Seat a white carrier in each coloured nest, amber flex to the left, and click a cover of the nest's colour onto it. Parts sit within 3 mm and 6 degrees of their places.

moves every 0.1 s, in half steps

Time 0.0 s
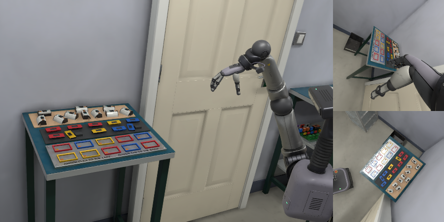C525 R573621576500600500400500509081t513490603i518589604m503590605r489590602e638635595

R501500497
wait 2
Re503494512
hold
Re506486526
Re507484527
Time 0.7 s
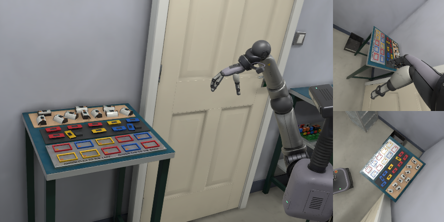C525 R573621575500600500400500509081t513490603i518589604m503590605r489590602e639634597

Re509482533
Re507482534
Re507480534
Re507478534
Re508476536
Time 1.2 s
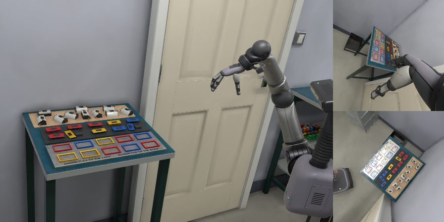C525 R573621575500600500400500509081t513490603i518589604m503590605r489590602e640630604

Re508474536
Re508472536
Re508470536
Re506468536
Re506468536
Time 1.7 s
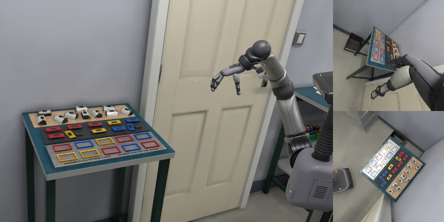C525 R573621576500600500400500509081t513490603i518589604m503590605r489590602e642624612

Re506466536
Re507466534
Re506464532
Re506464530
Re504464531
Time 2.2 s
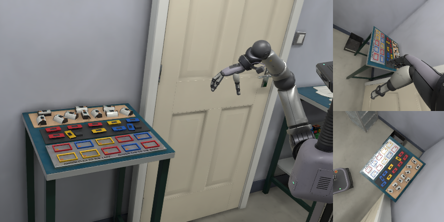C525 R573621576500600500400500509081t513490603i518589604m503590605r489590602e643616619

R501502497e503462529
Re503462529
Re504462526
Re503462523
Re502464521
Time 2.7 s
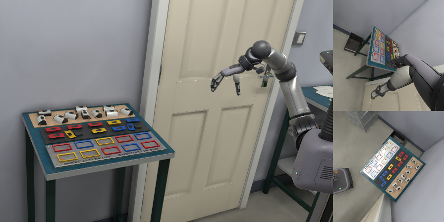C525 R573621576500600500400500509081t513490603i518589604m503590605r489590602e644608625

Re502464521
R499498498e499464520
Re499462520
Re499462520
Re500460517
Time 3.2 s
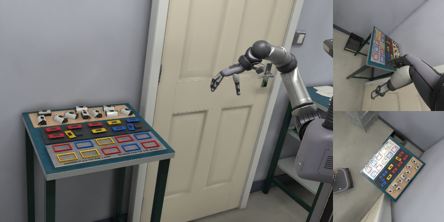C525 R573621576500600500400500509081t513490603i518589604m503590605r489590602e644600629

Re500460517
Re500460515
Re498460516
Re497460514
R501498497e497460514
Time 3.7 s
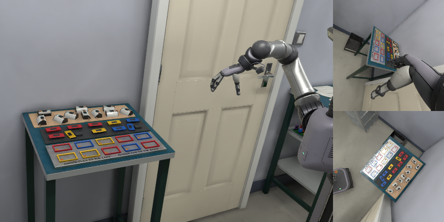C525 R573621576500600500400500509081t513490603i518589604m503590605r489590602e643592632

Re496460512
Re496460512
Re496460510
Re495460509
Re495460509
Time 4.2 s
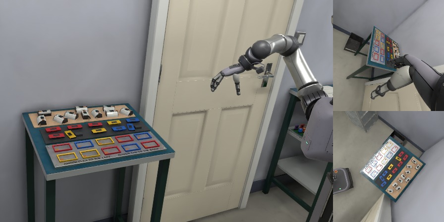C525 R573621576500600500400500509081t513490603i518589604m503590605r489590602e642583634

Re495460509
Re492460507
Re492460507
R501498497e491462506
Re493466505
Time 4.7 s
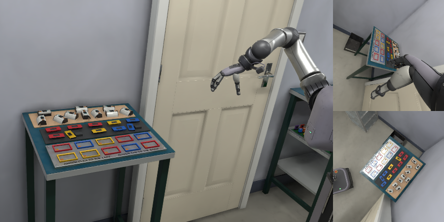C525 R573621576500600500400500509081t513490603i518589604m503590605r489590602e641575636

Re493470503
Re494474502
Re494476502
R501498497e494478502
Re494480502
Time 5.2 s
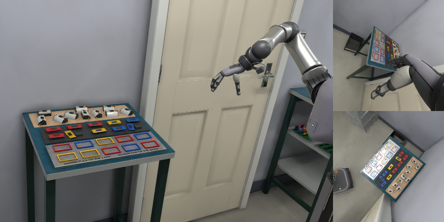C525 R573621576500600500400500509081t513490603i518589604m503590605r489590602e639569636

Re494482502
hold
Re496488501
hold
R501496497
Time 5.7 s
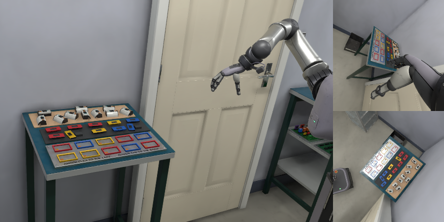C525 R573621576500600500400500509081t513490603i518589604m503590605r489590602e638566636

hold
hold
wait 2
R499492498
R501482497
R502470499500504500500
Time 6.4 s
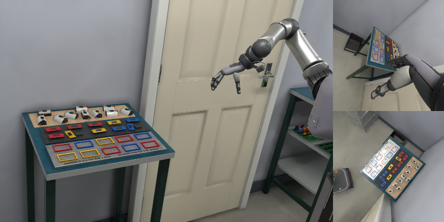C525 R573620576500600500400500509081t513490603i518589604m503590605r489590602e638566636

R506462504500510500500
R510458515500526500500
R518460529500544500500
R524470544502566499500
R530482553502580499500
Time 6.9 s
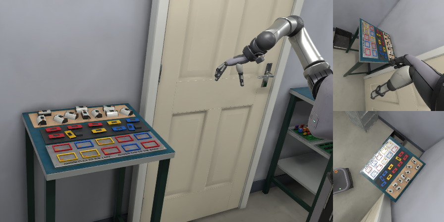C525 R576612582500600500407500537081t513490603i518589604m503590605r489590602e642562635

R532492558502586499500
R533496560502588499500
R533498560502588499500
R532498558502588499500
R531500556501586502500
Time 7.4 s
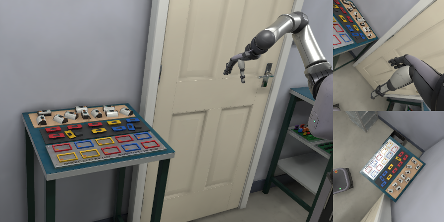C525 R583612595500600500448500586081t513490603i518589604m503590605r489590602e644557632

R529500551502578499500
R523498540502560499500
R515498526502540499500
R507498512500522500500
hold
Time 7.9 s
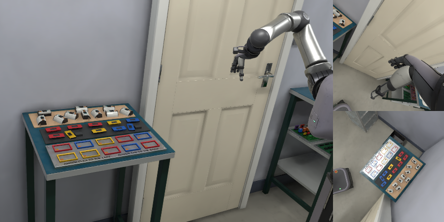C525 R587612602500600500482500598081t513490603i518589604m503590605r489590602e645556631

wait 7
R500498496
hold
hold
B501501500
B505503499
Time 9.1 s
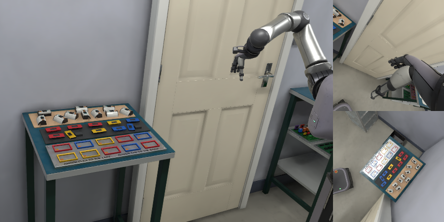C525 R587612602500600500483500599081t513490603i518589604m503590605r489590602e644556631

R500498496 B512507498
B518511496
B524515495
B530519494
B536522493
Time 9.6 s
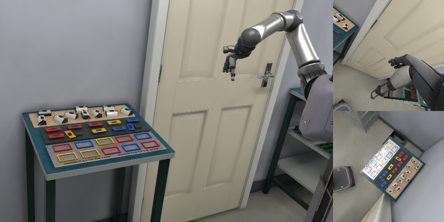C525 R576611597500600500484500599081t513490603i518589604m503590605r489590602e635556626

B541525491
B546528490
B550530489
B554533489
B557535488
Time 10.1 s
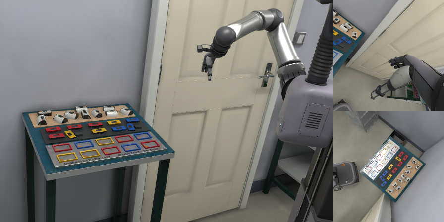C525 R551611588500600500488500599081t513490603i518589604m503590605r489590602e613556615

B560537488
B562537487
R499500498 B564538487
B565539487
B566540487
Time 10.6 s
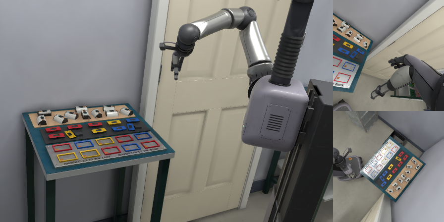C525 R519612578500600499493501600081t513490603i518589604m503590605r489590602e582556602

B565540486
B564539486
B563538487
B561537488
B558535488
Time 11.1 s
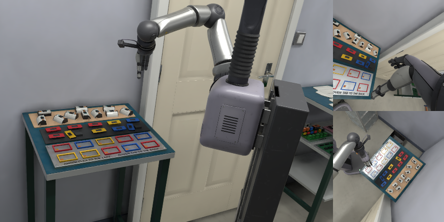C525 R486612569500600500497500600081t513490603i518589604m503590605r489590602e550556591

B555533488
B551531489
B546528491
B541525492
B537522492
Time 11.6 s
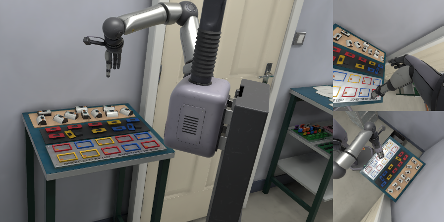C525 R461612564500600500501500600081t513490603i518589604m503590605r489590602e525556583

B532520493
B526516495
B519512496
B513508497
B506504498
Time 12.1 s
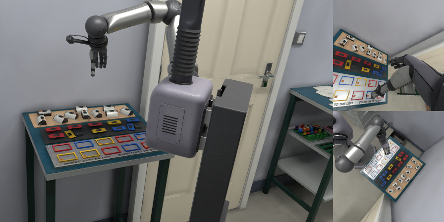C525 R450612562500600500503500600081t513490603i518589604m503590605r489590602e512556579

B506497500
B513487500
B524476500
B531469500
B531469500
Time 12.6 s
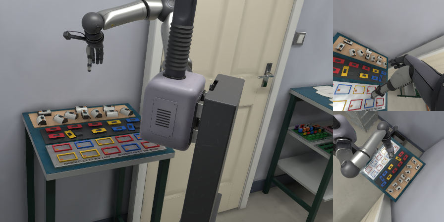C525 R443612574500600500503500600081t513490603i518589604m503590605r489590602e506556589

B523477500
B511489500
hold
hold
hold
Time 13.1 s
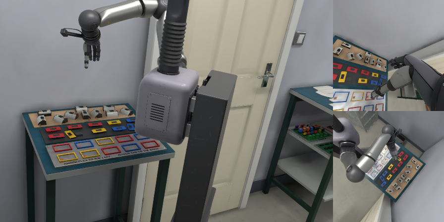C525 R441611578500600500502500600081t513490603i518589604m503590605r489590602e502555596

R496502506500500500500
hold
R498500501
hold
hold
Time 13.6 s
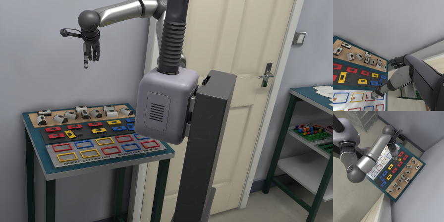C525 R440611579500600500502500600081t513490603i518589604m503590605r489590602e502556596

hold
hold
hold
Rr500499500
Ri501500500m501500500r500483501
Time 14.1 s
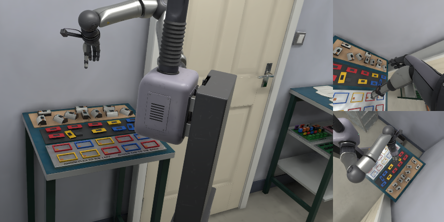C525 R440612580500600500502500600081t513490603i518589604m503590605r489589602e502556596

Ri502500500r501456489
Rm502500500r502447464
Rr502463455
Rr501486465
hold
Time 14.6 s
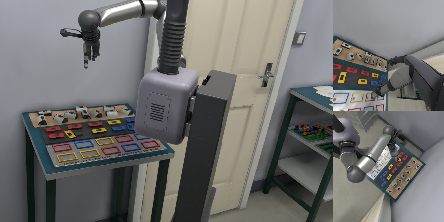C525 R440612580500600500502500600081t513490603i520589604m505590605r491534559e502556596

Rr500500495
R499500498t500504501i500494501m500496500
R500506506500496500500i500492501m500495500
R501516519500494500500t500504501m500495500r500500499
R502534542500486500500t500506500m500495500
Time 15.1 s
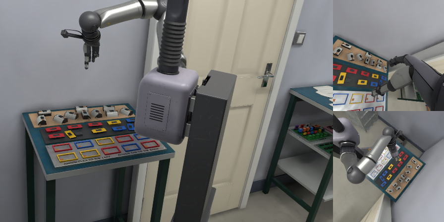C525 R440613582500600500500500600077t513494604i520581605m505585605r491534556e503557597

R505550565500480500500t500505501i500499500m500498500
R505570582500474500500t500520502i500491501m500491500r500500498
R506582590500472500500t500506501i500497500m500497500r501500500
R504596591500472500500t500517500i500491501m500491500r500500498
R504606591503472501500t500491498i500505499m500502500r500500501
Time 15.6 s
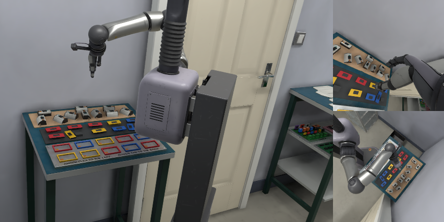C525 R441630600500600499481501598053t513510606i520574606m505576605r492534554e511569609

R504614591503472501500m500503500
R504620591503472501500
R505624593500472500500
R505624593500472500500
R505620593500470500500
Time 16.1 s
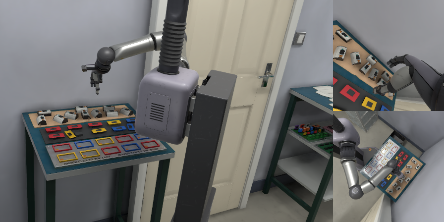C525 R442656620500600499461501592070t513498604i520580605m505581605r492534555e520587617

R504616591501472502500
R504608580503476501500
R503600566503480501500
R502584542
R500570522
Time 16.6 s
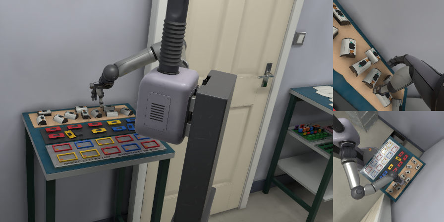C525 R443678635500600500448500585070t513498604i520580605m505581605r492534555e521595619

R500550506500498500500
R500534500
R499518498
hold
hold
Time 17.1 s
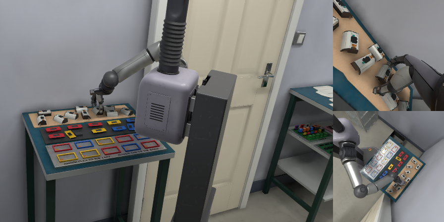C525 R443684635500600500447500585070t513498604i520580605m505581605r492534555e517595619

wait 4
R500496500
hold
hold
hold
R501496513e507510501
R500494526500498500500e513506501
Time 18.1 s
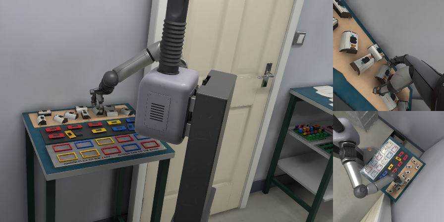C525 R443683636500600500447500585070t513498604i520580605m505581605r492534555e517596619

R500494539501496502500
R501496540501494502500
R500500528
R499502513500496500500
R499502503
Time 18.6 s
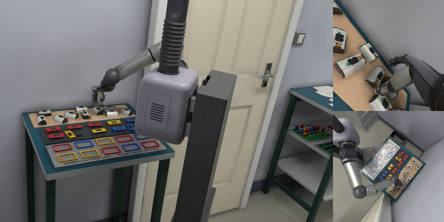C525 R443683643500600500445500583070t513498604i520580605m505581605r492534555e518596619

hold
hold
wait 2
R502508495t500506500i500494500m500495500
R502518495
R502526495t500506500i500494500m500495500
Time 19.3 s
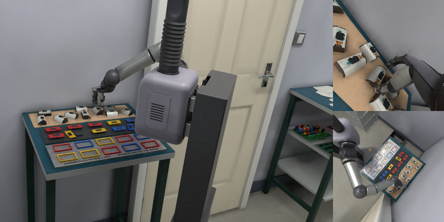C525 R443685643500600500444500583062t513502604i520576605m505577605r492534555e518597619

R501528497t500506500i500494500m500495500
R501522497t500506500i500494500m500495500
R501514497t500506500i500494500m500495500
Rt500501500i500499500m500495500
Rt500503500i500498500m500499499
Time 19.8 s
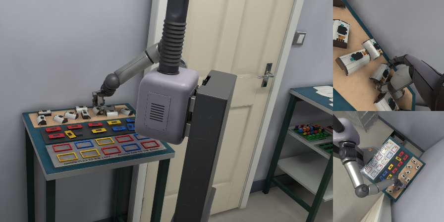C525 R443689643500600500444500583053t513506604i520571605m505572605r492534555e515597619

Rt500510500i500495500m500497499r500500499
Rt501517499i500492500m500495499r500500497
Rt501519499i500491500m500493500
Rm500492499
Ri499490499r500500498
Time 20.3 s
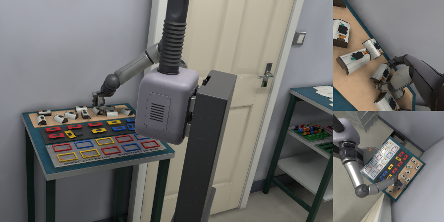C525 R443689643500600500444500583051t513507605i520571605m505571605r492534552e515597619

Rt501517498r500500498
Rr500500498
R499498498
R499492498i499491500r500500498
R499482498
R500470496500502500500
R504460490500506500500r500501498
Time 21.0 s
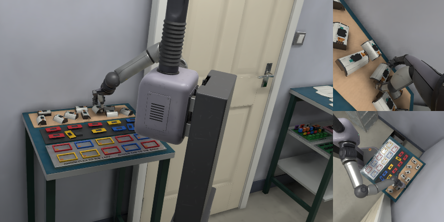C525 R443686642500600500444500583051t513507604i520571605m505571605r492534549e516597619

R516456474500520500500
R529458454500536500500
R544468426500556500500
R555480407500570500500r500501499
R562490396502578499500e477490501
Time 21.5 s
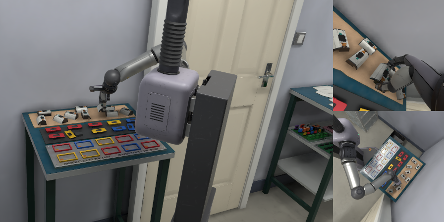C525 R451679630499600500476500597051t513507604i520571605m505571605r492535547e522597619

R563496393501582497500
R565500392499582498500
R565500392499582498500
R566500391499584498500
R566500391499584498500
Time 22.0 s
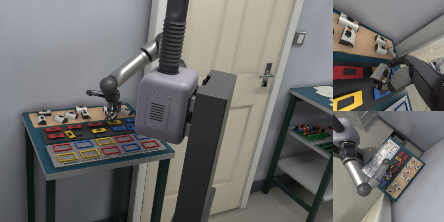C525 R465679608499600500535500594051t513507604i520571605m505571605r492536547e510594618

R566500391499584498500
R565500392499582498500
R563504395499580498500
R559510401499574498500
R546518421499560498500
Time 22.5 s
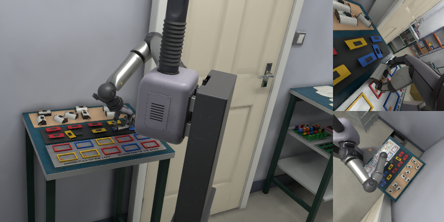C525 R478680586500600501580500560051t513507604i520571605m505571605r492536547e499595616

R532526444499542498500
R515528468498524501500
R507524484
R502514495
R501506497
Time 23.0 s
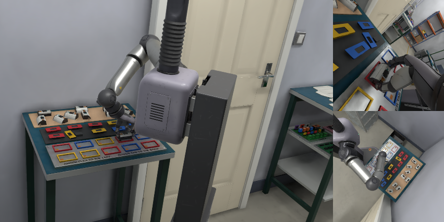C525 R481685581500600500588500547051t513507604i520571605m505571605r492536547e495597615

hold
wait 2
R500502500
R500504500500498500500
R500508500
R500510500
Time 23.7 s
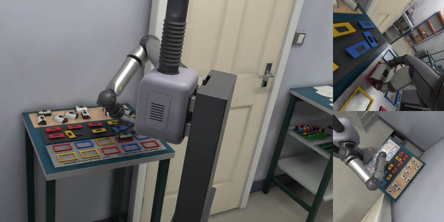C525 R481686581500600500588500548051t513507604i520571605m505571605r492536547e495598615

R500510500
R499508498
hold
R499502498
hold
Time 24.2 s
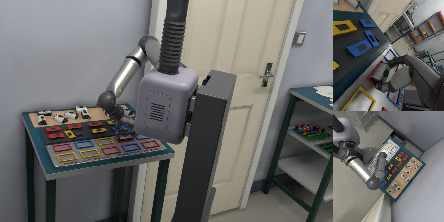C525 R481687581500600500588500548051t513507604i520571605m505571605r492536547e494599615

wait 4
R501500497
hold
hold
Rt501509500i500495500m500496500
Rt499500500i500500501m500499500
Rt500498500i500502500m500502500
R499498498t500498500i500503500m500503500
R499490498t500497500i500504500m500504500
R499482498t500493500i500508500m500508500r500499502
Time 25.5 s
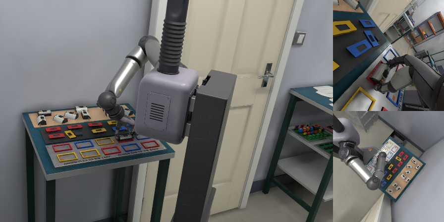C525 R481687581500600500588500548059t513504605i520575606m506575605r492536547e494598615

R500470500r500499504
R497464508r500500505
R490466530502504499500r500499505e539490510
R479474556503510501500r500499504e550500512
R466486591504514500500r500499504
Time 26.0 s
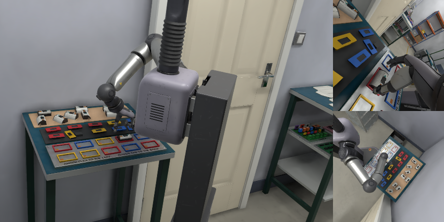C525 R479681587500600501589500545070t513498604i520581606m506580605r492534553e501596617

R455494619505514502500
R449498637507512501500
R446498645508510503500
R446498645
R446498645508504503500
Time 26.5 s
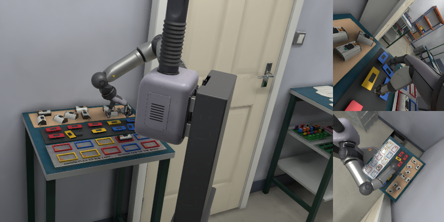C525 R468680617498600504593500538070t513498604i520581606m506580605r492534555e507596618

R448500639507504501500
R451500630508504503500
R461506602
R472512569
R484516535
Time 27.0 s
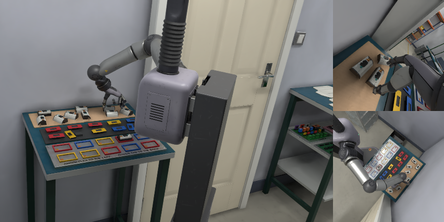C525 R460682640497600507593500535070t513498604i520581606m506580605r492534555e501597617

R493516514
hold
R501506497
hold
hold
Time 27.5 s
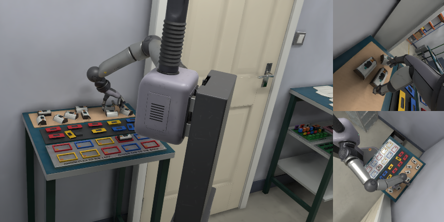C525 R459684641497600508593500536070t513498604i520581606m506580605r492534555e498598616

hold
R501506497t500504500i500498499m500495500
R500514496t500505500i500497499
R500522496t500505500i500496500m500495500
R501524497t500505500i500494500m500495500
R501520497t500505500i500494500m500495500
